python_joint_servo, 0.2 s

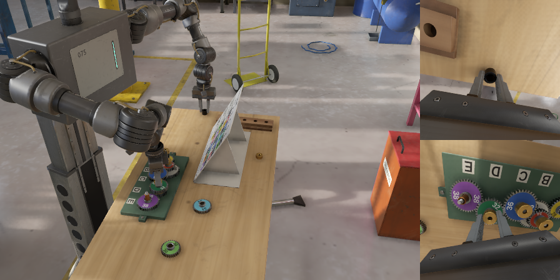R joints 78 -4 -115 111 -71 -19 165, 327 -14 80, 0 0 -100, -63 78 0, 28. L joints 65 93 -126 107 -30 -13 -157, 180 594 24, 0 0 -100, -96 -29 0, 26. Torso joints 926. Base. Camera 1032 -856 988, -41 72 -56, 88 48 -2
right.servo_j([1.365, -0.066, -2.002, 1.930, -1.247, -0.337, 2.872])
right.gripper.move(0.028)
left.servo_j([1.128, 1.617, -2.194, 1.860, -0.524, -0.232, -2.741])
left.gripper.move(0.026)
torso.move(0.926)
base.move(0.000, 0.000, 0.000)

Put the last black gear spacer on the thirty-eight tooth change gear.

right.servo_j([1.362, -0.067, -2.003, 1.928, -1.247, -0.339, 2.867])
right.gripper.move(0.042)
left.gripper.move(0.000)
